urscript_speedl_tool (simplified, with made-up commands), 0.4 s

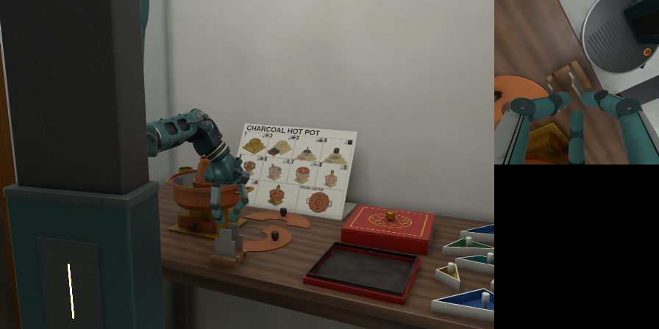R -58 416 1200, 0 100 0, -100 0 -8, 20, tips 0 -18 153, 15 9 152, -16 9 152. Base. Camera 542, 0 23 97, 100 0 0

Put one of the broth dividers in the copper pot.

speedl(in_tool([0.004, -0.008, 0.072, 0.01, -0.02, 0.00]), a=5)
rq_move(221)
set_thumb([0.000, 0.000, 0.000])
set_index([0.000, 0.000, 0.000])
set_middle([0.000, 0.000, 0.000])
set_base([0.000, 0.000, 0.000])
